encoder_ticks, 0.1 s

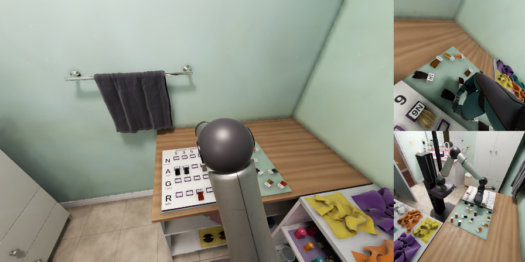R joints -26 32 -22 93 -31 58 104, 559 -30 53, 0 0 -100, 18 -98 0, 9, tips 15 30 124, 15 63 125, 6 45 62, -10 43 56, -22 42 51. Torso joints 520. Base. Camera 29 148 639, 79 -6 -61, -7 -100 0
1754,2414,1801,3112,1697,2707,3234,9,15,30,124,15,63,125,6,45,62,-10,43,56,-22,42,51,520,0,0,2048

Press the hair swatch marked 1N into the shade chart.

1747,2338,1831,3156,1643,2626,3099,0,16,44,119,17,49,120,6,45,62,-10,44,55,-21,42,51,520,0,0,2048
